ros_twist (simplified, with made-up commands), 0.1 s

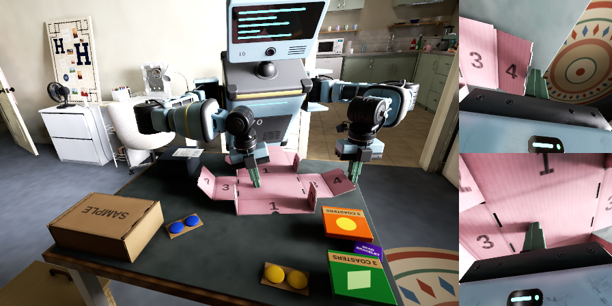R 522 -118 23, 5 21 -98, 13 97 22, 0. L 561 169 30, 1 0 -100, 14 99 0, 0. Base. Camera 1116 -242 419, -90 7 -43, 10 99 -6

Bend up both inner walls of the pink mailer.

right_twist: {linear: {x: 0.000, y: 0.000, z: 0.000}, angular: {x: 0.00, y: 0.00, z: 0.00}}
right_gripper: {position: 0.000}
left_twist: {linear: {x: 0.001, y: -0.036, z: 0.044}, angular: {x: 0.00, y: 0.00, z: 0.00}}
left_gripper: {position: 0.000}
cmd_vel: {linear: {x: 0.000, y: 0.000}, angular: {z: 0.00}}
